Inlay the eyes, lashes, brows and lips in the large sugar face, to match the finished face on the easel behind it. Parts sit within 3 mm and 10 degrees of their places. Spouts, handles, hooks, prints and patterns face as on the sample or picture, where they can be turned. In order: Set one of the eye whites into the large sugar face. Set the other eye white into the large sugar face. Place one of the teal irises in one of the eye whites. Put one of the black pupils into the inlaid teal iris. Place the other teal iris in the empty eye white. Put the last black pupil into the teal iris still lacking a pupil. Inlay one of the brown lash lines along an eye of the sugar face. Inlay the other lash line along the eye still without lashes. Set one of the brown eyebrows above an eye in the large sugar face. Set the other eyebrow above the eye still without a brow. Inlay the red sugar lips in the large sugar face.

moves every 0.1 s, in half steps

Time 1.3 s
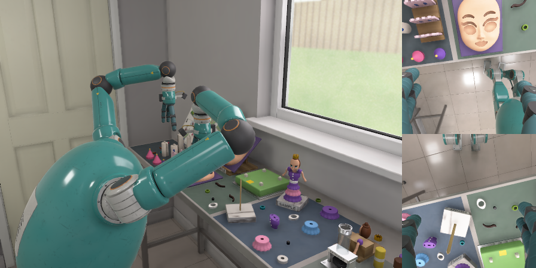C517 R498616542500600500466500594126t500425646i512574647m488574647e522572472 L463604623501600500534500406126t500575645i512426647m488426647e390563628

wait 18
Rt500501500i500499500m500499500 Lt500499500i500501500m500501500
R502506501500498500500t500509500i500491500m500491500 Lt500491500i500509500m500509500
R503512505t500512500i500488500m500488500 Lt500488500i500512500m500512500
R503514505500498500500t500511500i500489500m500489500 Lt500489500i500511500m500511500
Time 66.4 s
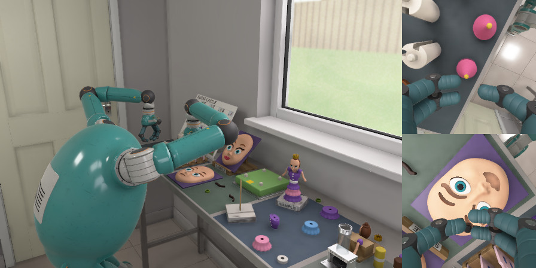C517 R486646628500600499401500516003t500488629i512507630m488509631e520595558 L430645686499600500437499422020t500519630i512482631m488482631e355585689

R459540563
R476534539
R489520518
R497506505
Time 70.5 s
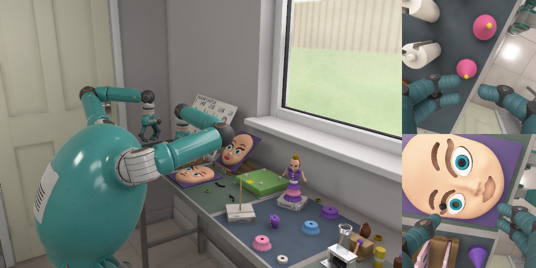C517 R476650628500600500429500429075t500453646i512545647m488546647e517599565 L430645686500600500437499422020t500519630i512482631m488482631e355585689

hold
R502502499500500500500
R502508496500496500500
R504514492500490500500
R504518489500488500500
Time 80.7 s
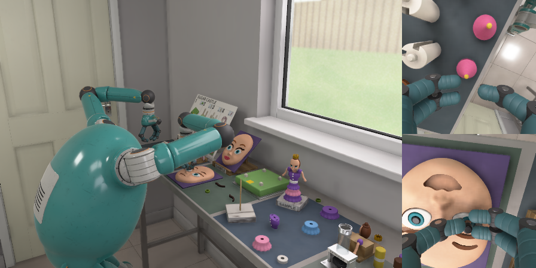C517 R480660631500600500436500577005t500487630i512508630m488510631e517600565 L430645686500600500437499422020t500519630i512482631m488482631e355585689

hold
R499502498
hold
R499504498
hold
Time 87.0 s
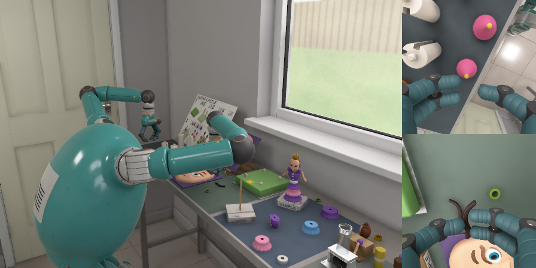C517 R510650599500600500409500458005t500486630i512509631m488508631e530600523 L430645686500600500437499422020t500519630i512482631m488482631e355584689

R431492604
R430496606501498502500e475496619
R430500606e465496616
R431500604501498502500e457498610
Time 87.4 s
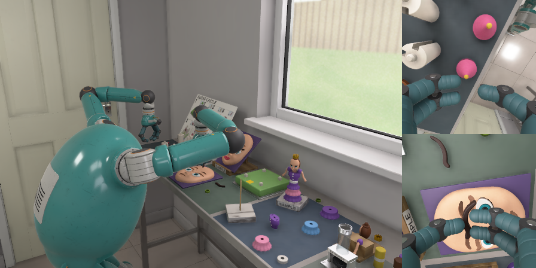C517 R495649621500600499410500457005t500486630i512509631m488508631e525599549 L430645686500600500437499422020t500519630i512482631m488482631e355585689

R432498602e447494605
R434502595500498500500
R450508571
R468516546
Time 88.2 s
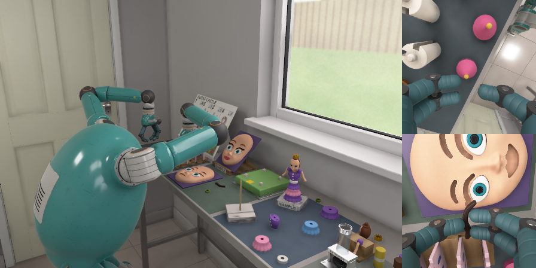C517 R482652641500600500411500455005t500486630i512509631m488508631e512600572 L430645686500600500437499422020t500519630i512482631m488482631e355585689

hold
R507508489500502500500
R512518477
R514522470
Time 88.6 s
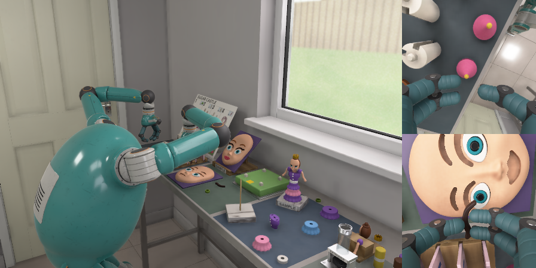C517 R483654638500600500410500456005t500486630i512509631m488508631e514601570 L430645686500600500437499422020t500519630i512482631m488482631e355585689

R513522468
R509520479
R504518492
R500516500
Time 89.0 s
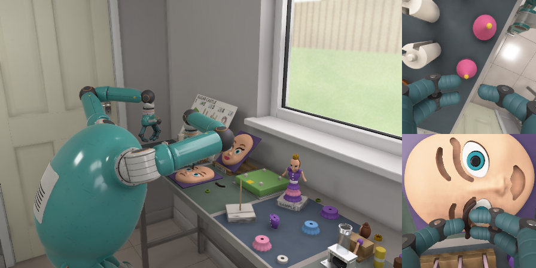C517 R485658634500600500410500456005t500486630i512509631m488508631e517604566 L430645686500600500437499422020t500519630i512482631m488482631e355585689

R500516500
R500516500
R500514500
hold
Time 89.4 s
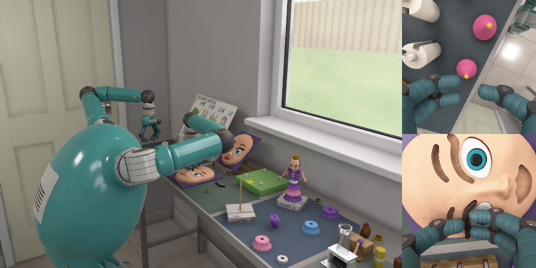C517 R485661634500600500410500456005t500486630i512509631m488508631e517606566 L430645686500600500437499422020t500519630i512482631m488482631e355585689

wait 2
Rt500502499i500499499m500498499
Rt500499500i500499500m500499500
Rt500498500i500502500m500502500
R500498500t500497500i500503500m500503500
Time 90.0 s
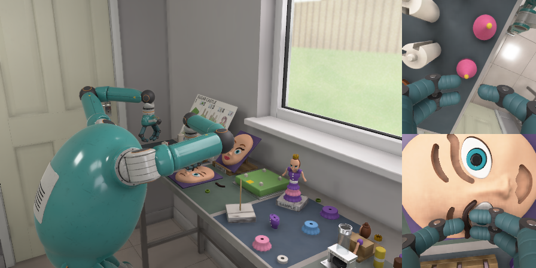C517 R485661634500600500410500456006t500485630i512509631m488508631e517606566 L430645686500600500437499422020t500519630i512482631m488482631e355585689

R500492500t500494500i500509500m500509500
R502484499t500488501i500515500m500515500e500484497
R509470489500498500500t500491501
R523458475500496500500
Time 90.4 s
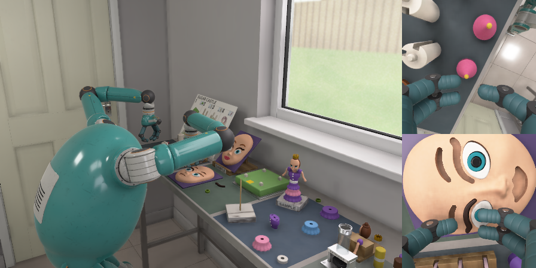C517 R486658633500600500411500455028t500476631i512521631m488520631e518603565 L430645686500600500437499422020t500519630i512482631m488482631e355585689

R547454450500492500500t500499500
R568460426500488500500t500500499i500501500
R581476410500486500500e544490400
R586496406499484498500e538498394
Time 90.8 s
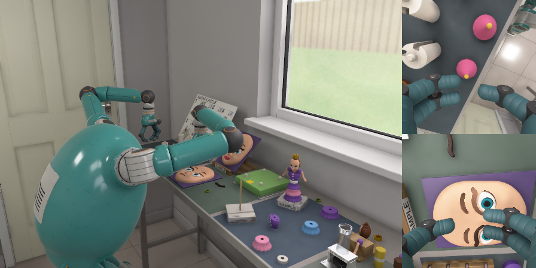C517 R499649619500600501414500448033t500474630i512524631m488524631e525600549 L430645686500600500437499422020t500519630i512482631m488482631e355585689

R583514409497484500500e530508399
R575526418497486500500e522514402
R553536439499490498500
R531536463499494498500
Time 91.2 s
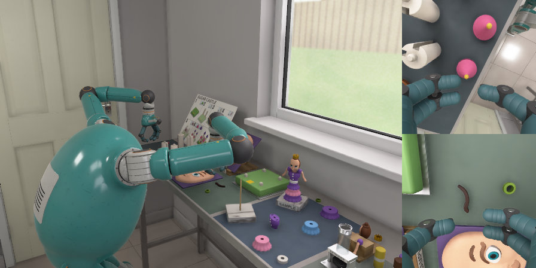C517 R514654602500600500420500440033t500474630i512524631m488524631e531602529 L430645686500600500437499422020t500519630i512482631m488482631e355585689

R514522486
hold
R500500500500500500500
R500500500
R500502500t500505500i500496500m500495500
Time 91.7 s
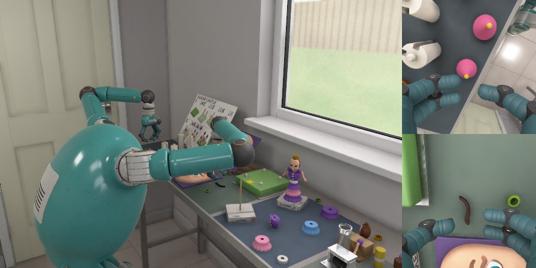C517 R516657600500600500421500439033t500474630i512524631m488524631e531604526 L430645686500600500437499422020t500519630i512482631m488482631e355585689

R500512503t500506500i500495500
R500524506500502500500i500495500m500495500
R500536506t500503500i500495500m500494500
R498540504t500502500i500495500m500495500
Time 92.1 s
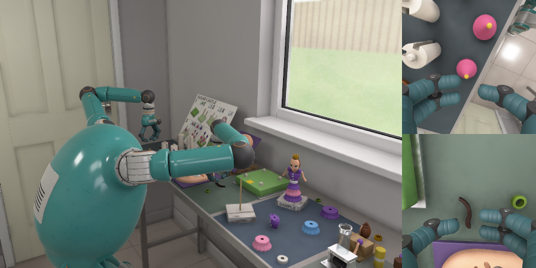C517 R516662601500600500420500440022t500480630i512519631m488519631e531606527 L430645686500600500437499422020t500519630i512482631m488482631e355585689

R498534501t500502500i500495500m500495500
R500524500t500503500i500495500m500494500
Rt500504500i500495500m500494500
R500504500t500504500i500495500m500494500
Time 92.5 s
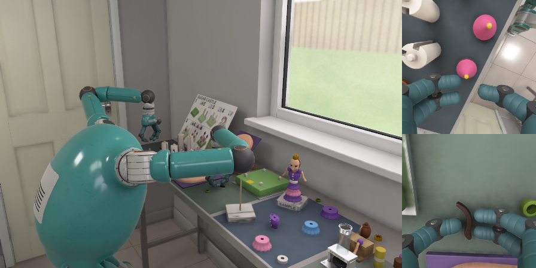C517 R516667601500600500420500440013t500483630i512514631m488512631e531609527 L430645686500600500437499422020t500519630i512482631m488482631e355585689

Rt500504500i500495500m500494500
Rt500504500i500495500m500494500
Rt500504500i500495500
Rt500505499i500495499m500497499
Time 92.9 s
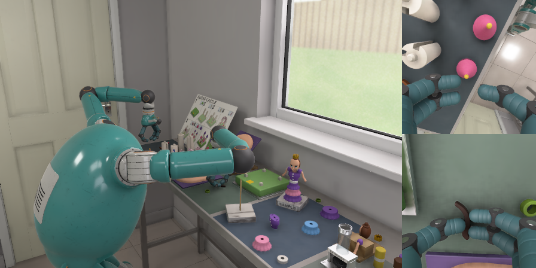C517 R516667601500600500420500440002t500487630i512508631m488506631e531609527 L430645686500600500437499422020t500519630i512482631m488482631e355585689

Rt500502499
Rt500502498i500499499m500497498
Rm500496498
Rt500503498i500498499m500495498
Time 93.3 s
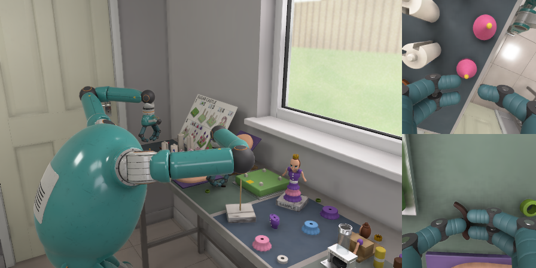C517 R516667601500600500420500440001t500488630i512506631m488506631e531609527 L430645686500600500437499422020t500519630i512482631m488482631e355585689

hold
hold
hold
R500498500
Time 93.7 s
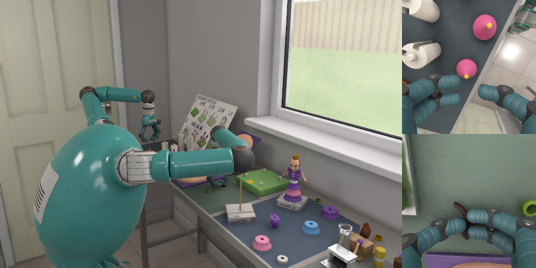C517 R516667601500600500420500440001t500488630i512506631m488506632e531609527 L430645686500600500437499422020t500519630i512482631m488482631e355585689

R500482500500504500500
R498464501500512500500
R495460507500534500500
R491464508500554500500e496472511
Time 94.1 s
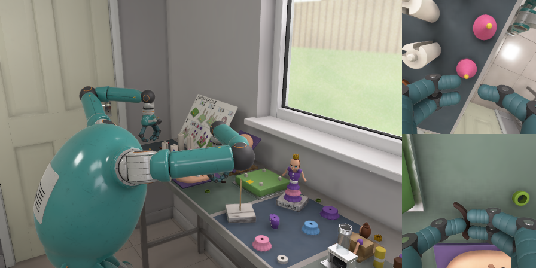C517 R515661602500600500414500449001t500488630i512506631m488506632e531607528 L430645686500600500437499422020t500519630i512482631m488482631e355585689

R488466510500568500500
R488464510500574500500
R488468510500574500500
R487470509500574500500
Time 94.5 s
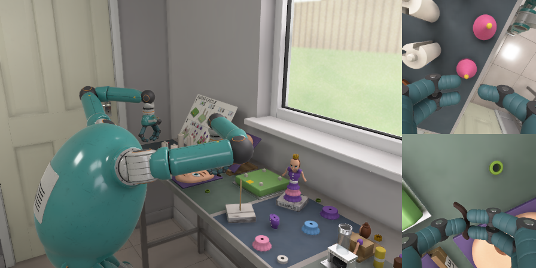C517 R513654604500600500400500499001t500488630i512506631m488506632e530601531 L430645686500600500437499422020t500519630i512482631m488482631e355585689

R485476510500576500500e496478508
R486480512500576500500e495476512
R488488510500576500500
R488494510500576500500
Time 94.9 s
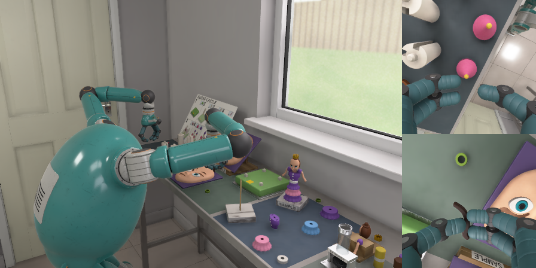C517 R510650606500600500415500552001t500488630i512506631m488506632e529597533 L430644686500600500437500422020t500519630i512482631m488482631e355585689

R487500509500576500500
R488500510500574500500
R488500510500574500500e496488508
R488500510501576502500e495484510
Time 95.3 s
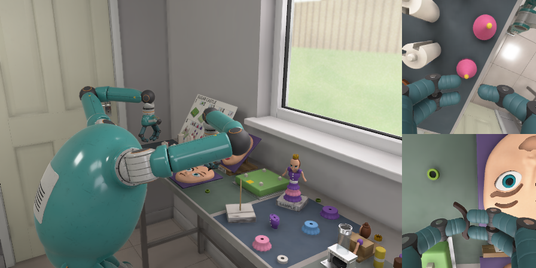C517 R507650608500600499455500589001t500488630i512506631m488506632e528596536 L430645686500600500437499422020t500519630i512482631m488482631e355585689

R485498510502576499500
R485500510500576500500
R488500510500574500500
R488500510500576500500i500499500m500495497
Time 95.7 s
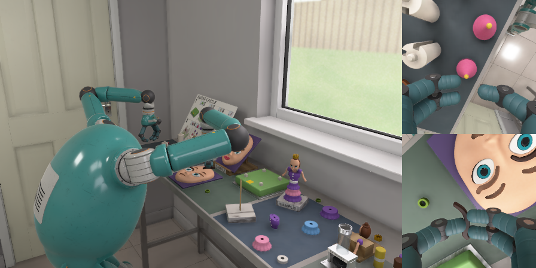C517 R504649610500600500509500600001t500488630i512506631m488506632e527594539 L430645686500600500437499422020t500519630i512482631m488482631e355585689

R487500509500576500500e495488510
R487500509500574500500e495482512
R488500510502572499500
R488502510500568500500
